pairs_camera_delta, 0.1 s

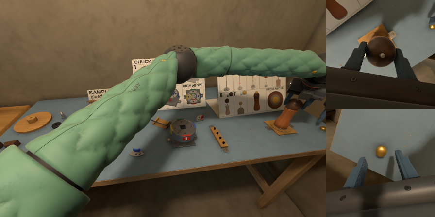R 793 67 666, 1 81 59, -80 -34 49, 55. L 590 -21 627, 21 59 78, 80 35 -49, 53. Base. Head 12 36. Camera 1354, -1 -81 -59

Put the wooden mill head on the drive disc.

R: position x=-1 y=+7 z=+6 grip=-6 | L: position x=+0 y=+1 z=+0 rotation rx=-0.1 ry=+0.0 rz=+0.0 grip=+24 | base forward=+0 left=+0 turn_left=+0.0
